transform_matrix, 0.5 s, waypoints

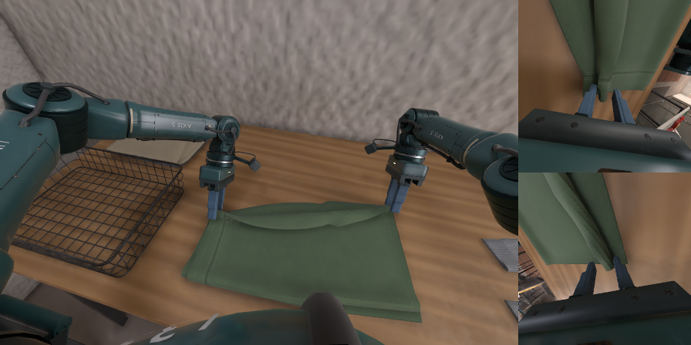R 554 -223 840, -45 1 -89, 89 -1 -45, 32. L 423 214 835, -54 0 -84, -84 -1 54, 29. Base. Head 14 43. Camera 110 20 1299, 71 18 -68, 25 -97 0
right matrix: 0.009 0.894 -0.447 0.554 1.000 -0.006 0.008 -0.223 0.004 -0.447 -0.894 0.840; gripper: 0.032
left matrix: 0.004 -0.844 -0.537 0.423 -1.000 -0.006 0.001 0.214 -0.004 0.537 -0.844 0.835; gripper: 0.029
base: 0.000 0.000 0.000
head: 0.248 0.750

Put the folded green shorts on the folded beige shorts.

right matrix: 0.009 0.894 -0.447 0.555 1.000 -0.006 0.007 -0.224 0.003 -0.447 -0.894 0.841; gripper: 0.040
left matrix: 0.004 -0.844 -0.537 0.425 -1.000 -0.005 0.001 0.214 -0.003 0.537 -0.844 0.837; gripper: 0.040
head: 0.247 0.753
